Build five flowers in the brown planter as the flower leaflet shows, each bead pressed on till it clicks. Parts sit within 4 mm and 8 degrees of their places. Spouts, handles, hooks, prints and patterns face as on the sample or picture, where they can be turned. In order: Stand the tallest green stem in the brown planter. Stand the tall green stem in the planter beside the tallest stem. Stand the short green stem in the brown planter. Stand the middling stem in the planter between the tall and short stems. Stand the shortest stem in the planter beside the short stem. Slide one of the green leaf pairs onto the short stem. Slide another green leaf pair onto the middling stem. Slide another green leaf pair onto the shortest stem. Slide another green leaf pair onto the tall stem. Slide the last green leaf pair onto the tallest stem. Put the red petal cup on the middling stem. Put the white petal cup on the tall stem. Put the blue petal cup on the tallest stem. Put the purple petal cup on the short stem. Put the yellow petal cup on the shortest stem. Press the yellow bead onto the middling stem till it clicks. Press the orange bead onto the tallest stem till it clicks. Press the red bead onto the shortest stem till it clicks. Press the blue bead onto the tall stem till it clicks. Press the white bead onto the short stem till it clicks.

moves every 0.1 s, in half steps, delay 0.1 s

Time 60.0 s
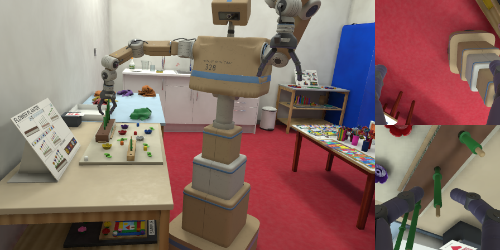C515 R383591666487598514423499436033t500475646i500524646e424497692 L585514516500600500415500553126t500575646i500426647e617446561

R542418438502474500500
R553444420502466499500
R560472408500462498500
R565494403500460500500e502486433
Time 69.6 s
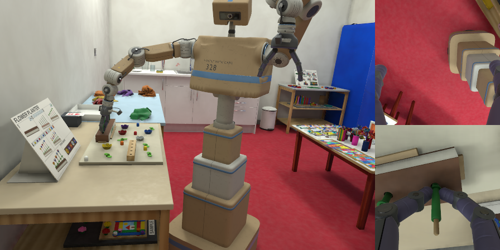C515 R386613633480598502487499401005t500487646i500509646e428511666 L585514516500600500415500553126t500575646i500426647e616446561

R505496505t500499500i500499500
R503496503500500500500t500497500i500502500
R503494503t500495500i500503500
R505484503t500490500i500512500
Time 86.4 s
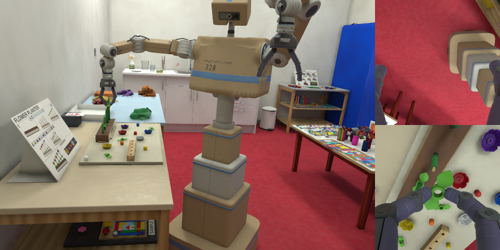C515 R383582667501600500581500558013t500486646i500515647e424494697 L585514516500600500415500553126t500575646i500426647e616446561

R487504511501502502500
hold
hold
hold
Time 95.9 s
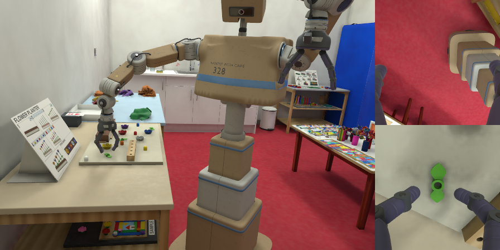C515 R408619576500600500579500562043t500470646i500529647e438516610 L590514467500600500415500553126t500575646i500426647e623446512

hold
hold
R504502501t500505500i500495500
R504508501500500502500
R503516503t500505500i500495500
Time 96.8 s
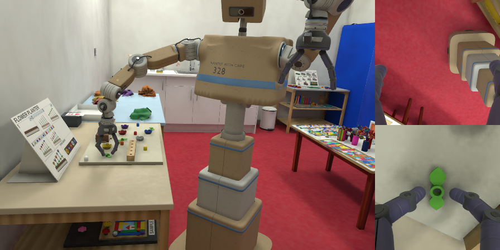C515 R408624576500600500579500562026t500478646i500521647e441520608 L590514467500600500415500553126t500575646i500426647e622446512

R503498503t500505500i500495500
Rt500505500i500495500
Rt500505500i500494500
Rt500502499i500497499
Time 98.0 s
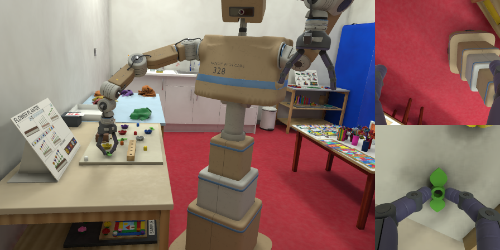C515 R408622578500600500580500560015t500485646i500516647e439519610 L590514467500600500415500553126t500575646i500426647e622446512

R474442578500518498500
R469438591500524498500
R465436599500526500500
R465434599500526500500
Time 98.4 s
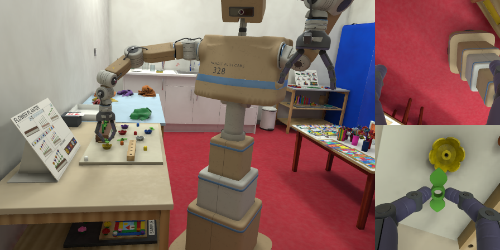C515 R401610595500600500589500547015t500485646i500516647e432509626 L590514467500600500415500553126t500575646i500426647e623446512

R466436595500524498500
R466438597500524498500
R468446597500526500500
R468458595502526500500
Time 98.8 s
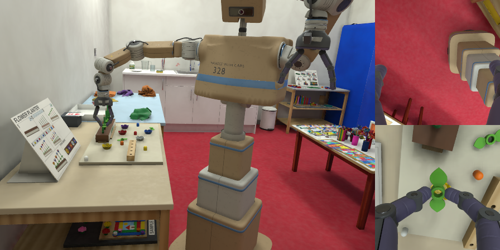C515 R392596619500600499596500526015t500485646i500516647e431501648 L590514467500600500415500553126t500575646i500426647e622446512

R471476583502522500500
R479494561500516500500
R489502536
R498504518502504500500
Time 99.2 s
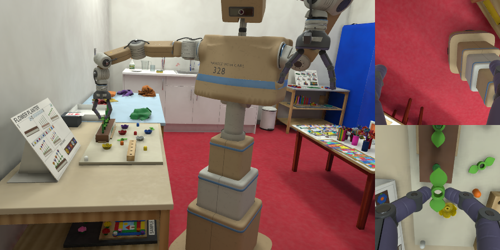C515 R386593633500600499599500514015t500485646i500516647e432501653 L590514467500600500415500553126t500575646i500426647e622446512

R502502507
hold
hold
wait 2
R502496499
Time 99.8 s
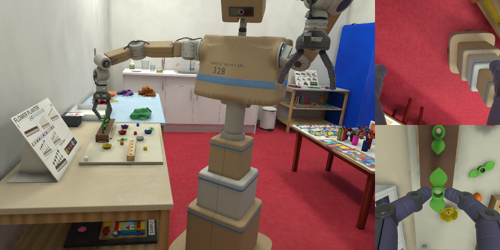C515 R386594634500600500599500513015t500485646i500516647e432501653 L590514467500600500415500553126t500575646i500426647e622446512

R503496497
hold
hold
hold
R504500501
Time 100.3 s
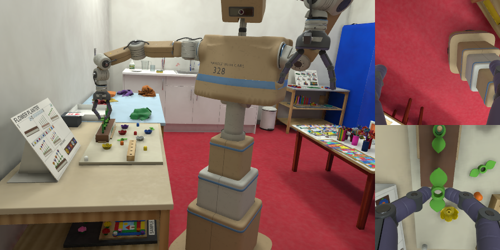C515 R386594633500600500599500513015t500485646i500516647e431501652 L590514467500600500415500553126t500575646i500426647e622446512

R504502501
R502510500
R501522502
R503532503
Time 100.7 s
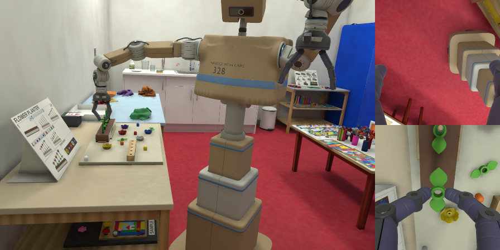C515 R386598633500600500599500513015t500485646i500516647e431503651 L590514467500600500415500553126t500575646i500426647e622446512

R504540501
R504548501
R501550502
R502538500
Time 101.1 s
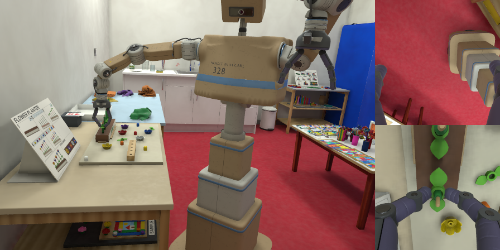C515 R386607634501600500599499513015t500485646i500516647e431507648 L590514467500600500415500553126t500575646i500426647e622446512

R504520499
R504504501
R504498501
hold
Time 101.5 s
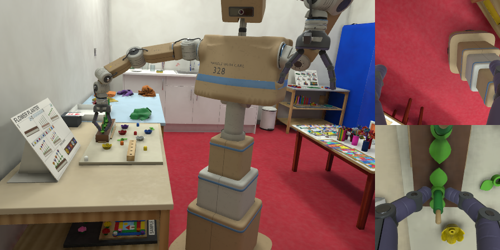C515 R386612634500600500599500513015t500485646i500516647e432511645 L590514467500600500415500553126t500575646i500426647e622446512

hold
Rt500504499i500493498
R504494501t500501499i500498499
Rt500499500i500501500
R502492500t500497500i500503500
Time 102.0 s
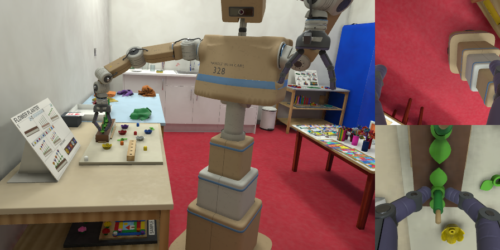C515 R386611634500600500599500513016t500484646i500516647e432511645 L590514467500600500415500553126t500575646i500426647e622446512

R504484501t500495500i500505500
R506472501t500485500i500514500
R509444506501504502500t500488500i500511500
R516422512506510501500e501450537
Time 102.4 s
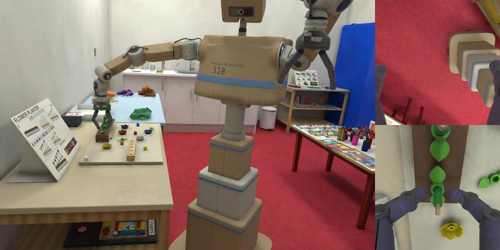C515 R386605634499600501599501512039t500472646i500527647e432506650 L590514467500600500415500553126t500575646i500426647e622446512

R532424522512518501500
R549444529518528500500
R566490525523536498500
R577536515528542495500
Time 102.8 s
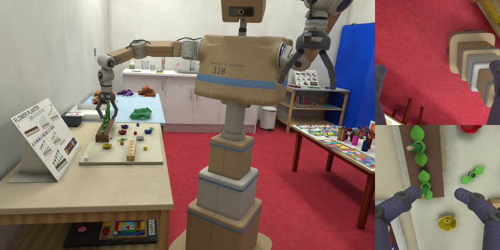C515 R393594639499599510600501496043t500470646i500530647e433500658 L590514467500600500415500553126t500575646i500426647e622446512

R577566497529540493500
R572582485526538494500
R554580482518530494500
R537568484512520495500
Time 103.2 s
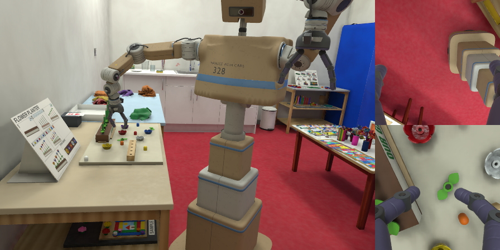C515 R409610638509595529595501468044t500470646i500530647e431506648 L590514466500600500415500553126t500575646i500426647e622446512

R520544493
R509522498
R504506501
hold
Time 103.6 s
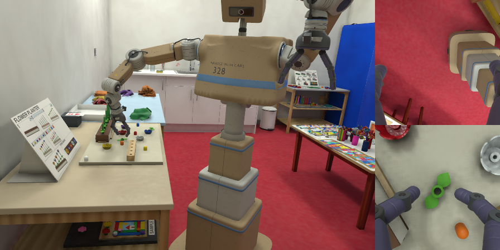C515 R412619637513594532593500462044t500470646i500530647e432514639 L590514467500600500415500553126t500575646i500426647e622446512

hold
R502500500t500506500i500494500
R502508500
R504516501t500506500i500494500
R504520501t500506500i500494500
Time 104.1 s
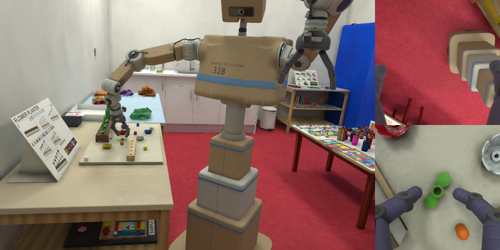C515 R412621637513594532593500463034t500475646i500525647e432516638 L590514467500600500415500553126t500575646i500426647e622446512

R502516500t500506500i500494500
R502510500t500506500i500494500
R502504500t500506500i500494500
Rt500506500i500494500
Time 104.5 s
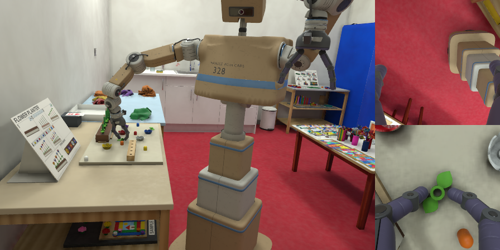C515 R412624636513594532593500463021t500481646i500519647e433518636 L590514467500600500415500553126t500575646i500426647e622446512

Rt500506500i500494500
Rt500506499i500493499
Rt500503499i500495498
Rt500505497i500490496
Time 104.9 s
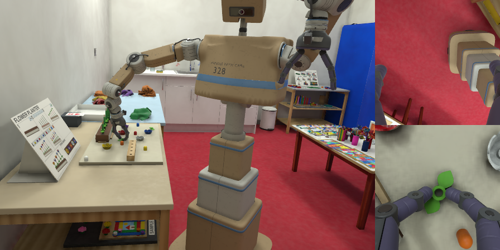C515 R412624636513594531593500463014t500486647i500517648e433518636 L590514467500600500415500553126t500575646i500426647e622446512

Rt500505497i500489496
Rt500506498
R501496502
R501490502
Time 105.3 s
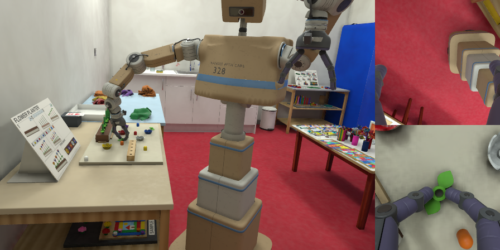C515 R412624636513594531593500463013t500487646i500517647e433518636 L590514467500600500415500553126t500575646i500426647e622446512

R502482500t500505498i500491497
R504462501t500504499i500493498
R504442501
R504432501e489456518
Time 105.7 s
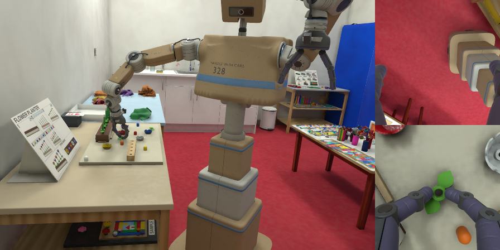C515 R412619637512594531593500463014t500486647i500516647e432513640 L590514467500600500415500553126t500575646i500426647e622446512

R502430500t500504498
R502446500
R504466501t500505498i500492497
hold
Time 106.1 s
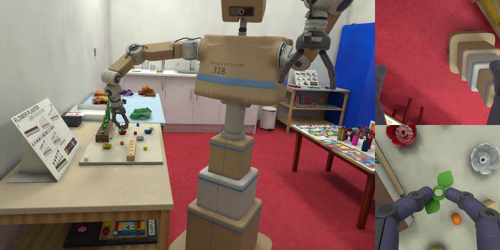C515 R412607636512594531593500463014t500486646i500516647e431506644 L590514467500600500415500553126t500575646i500426647e622446512

R502494500t500504499i500493498
R502496500
hold
hold
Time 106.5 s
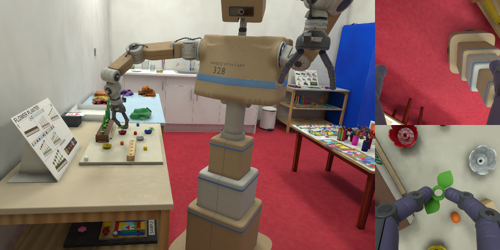C515 R412606636513594531593500463014t500486647i500516647e431506645 L590514467500600500415500553126t500575646i500426647e622446511

B495495496
B486488489
R502498507500500500500 B477480482
B470473476
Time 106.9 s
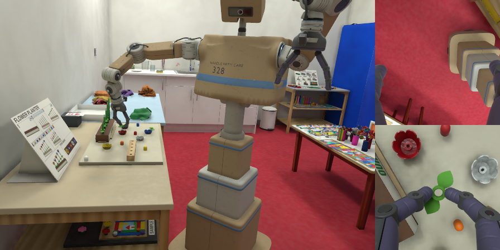C515 R412605644513594532592500461014t500486647i500516647e431505650 L587515470500600501417500555126t500575646i500426647e621446514

B465469472
R500500502 B462468470
B463468471
B467470474
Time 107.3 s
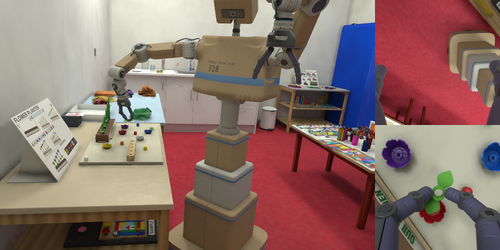C515 R413606678516594530588500453014t500486647i500516647e432505680 L572514491500600500422500562126t500575646i500426647e611445529

B472475478
B480483484
B489491491
hold
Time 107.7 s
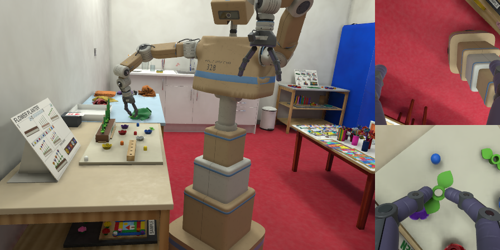C515 R416606702518594529585500448014t500486647i500516647e435506704 L563514505500600500425500567126t500575646i500426647e602446542

hold
hold
hold
hold
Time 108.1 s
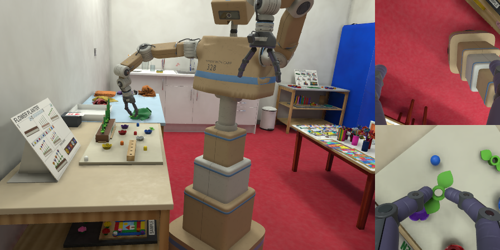C515 R416606701518594529585500448014t500486647i500516647e435506706 L563514504500600500425500567126t500575646i500426647e602446543

hold
hold
hold
hold
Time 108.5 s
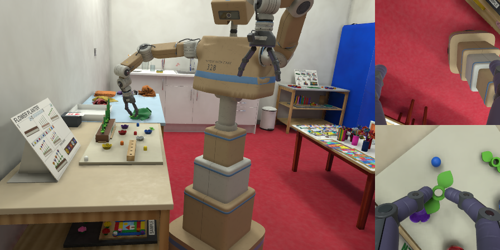C515 R416606701518594529585500448014t500486647i500516647e435506706 L563514504500600500425500567126t500575646i500426647e602446543

R502496500
R494488499500492500500
R485478492500482500500
R469460484500468500500
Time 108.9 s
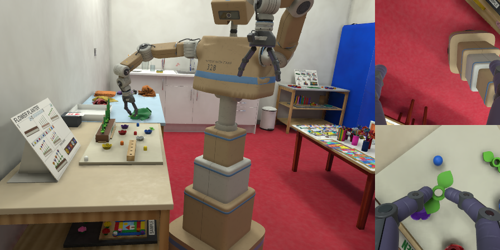C515 R414604701516594530588500453014t500486647i500516647e435505705 L563514505500600500425500567126t500575646i500426647e602446543

R452444478500452500500
R440434475500442500500
R435428471502436500500
R435426471501434502500t500505498
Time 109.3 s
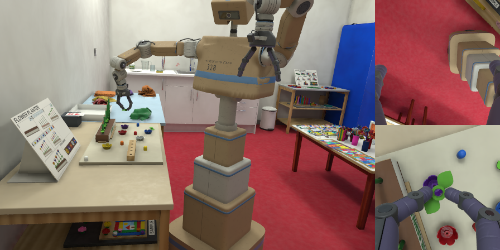C515 R401591695503594534600500493014t500486647i500516647e434499700 L563514504500600500425500567126t500575646i500426647e602446543

R435426471500434502500t500506498
R436438474502436500500t500506497i500492497
R438452476502438500500t500507497i500491497
R448470479502448500500t500506497
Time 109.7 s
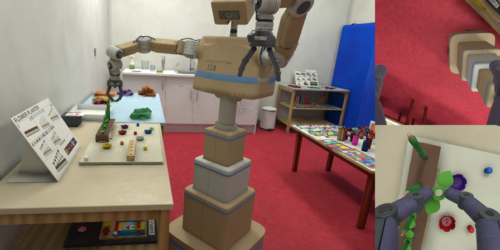C515 R385578689487594531592500540013t500487646i500517647e433492697 L563514505500600500425500567126t500575646i500426647e602446543

R461488484500460502500
R480500491500476502500t500505498
R492504498t500504499i500494498
R500502498500498502500
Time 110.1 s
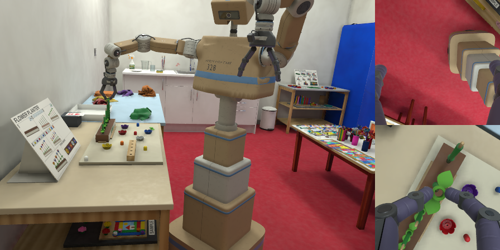C515 R379577687480594528582500557013t500487646i500517647e433492695 L563514505500600500425500567126t500575646i500426647e602446543

R504498499i500493498
hold
R504496501500500500500
hold
hold
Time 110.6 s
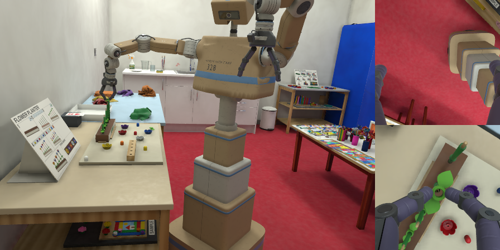C515 R379578686480594528582500558014t500486646i500517647e433492695 L563514505500600500425500567126t500575646i500426647e602446543

hold
hold
R506496501
R505496503
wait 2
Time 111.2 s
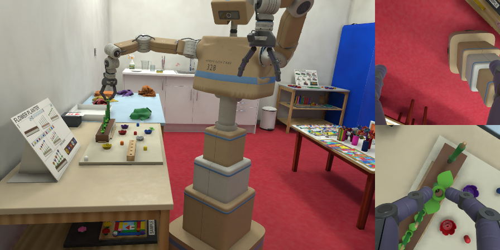C515 R379578687480594528582500558014t500486646i500517647e433492696 L563514505500600500425500567126t500575646i500426647e602446543

hold
R504496499500502500500
R502500499500506500500
R500508498500508500500
R500516498500506500500
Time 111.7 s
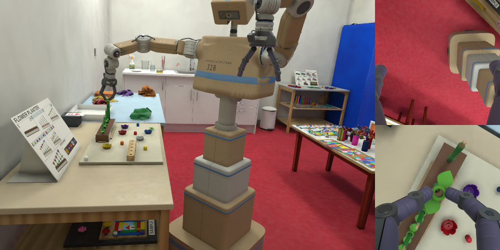C515 R379579687481594529584500555014t500486646i500517647e433493693 L563514505500600500425500567126t500575646i500426647e602446543

R502528499500504500500
R504540499
R504552501
R504564501
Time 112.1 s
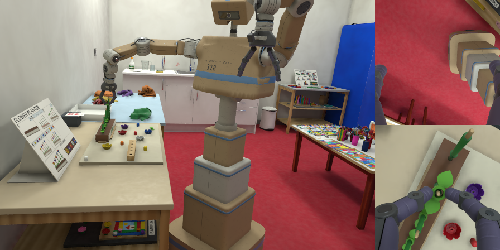C515 R378586686482594529585500553014t500486646i500517647e433497691 L563514504500600500425500567126t500575646i500426647e602446543

R504568501
R504562499
R504542501t500505498
R504522501i500492497
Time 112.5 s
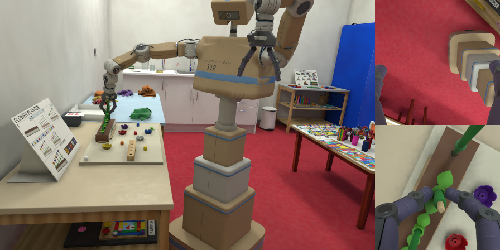C515 R378602686482594529585499553014t500486646i500517647e433508685 L563514504500600500425500567126t500575646i500426647e602446543

R504506501
Rt500504498i500493498
hold
hold
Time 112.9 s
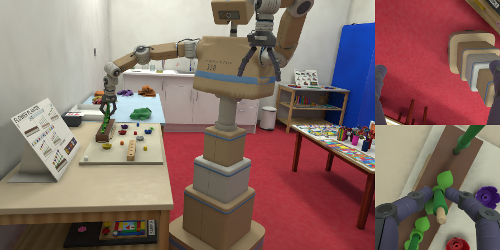C515 R378603686482594529585500553014t500486646i500516647e434509685 L563514505500600500425500567126t500575646i500426647e602446543

Rt500502499i500497499
R504494499t500500501i500499500
Rt500498500i500502500
R504492501t500496500i500504500
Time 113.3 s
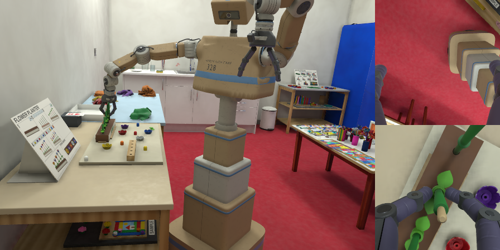C515 R378603686482594529585500553015t500485647i500517648e433508685 L563514504500600500425500567126t500575646i500426647e602446543

R506484501t500489499i500510499
R508470500t500485500i500512499
R513444497500498500500t500489500
R520420495i500505500
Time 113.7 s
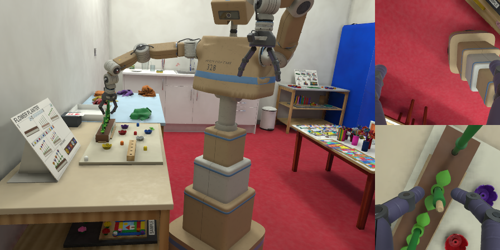C515 R379597686482594529584500554040t500471646i500528647e433503689 L563514504500600500425500567126t500575646i500426647e602446543

R538416489500496500500
R555434485500492500500
R577474480500488500500
R596510477502486499500
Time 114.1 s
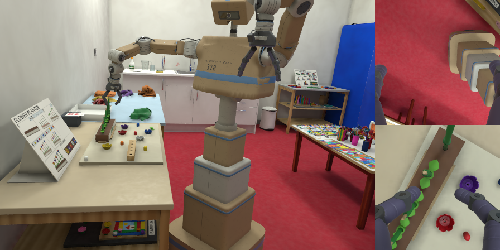C515 R388584683479594527582501558043t500470646i500530647e433495698 L563514505500600500425500567126t500575646i500426647e602446543

R607538483500486498500
R611552495500486498500
R616560506500484498500
R613558518500484498500
